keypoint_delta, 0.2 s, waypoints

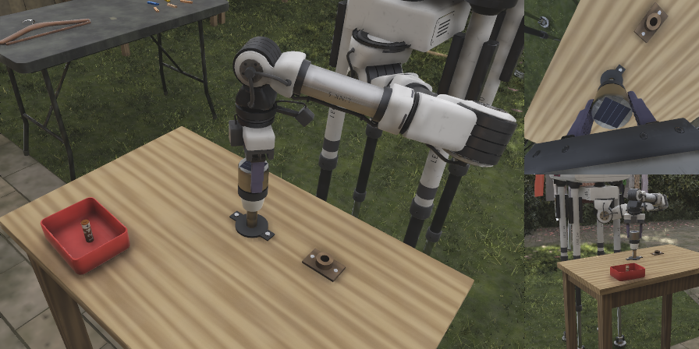R 3 505 658, 0 100 0, 17 0 -99, 57. Base. Camera 637, 2 61 79, 100 -4 0

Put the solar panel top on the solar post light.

R500501500499499516501499486 B500500500
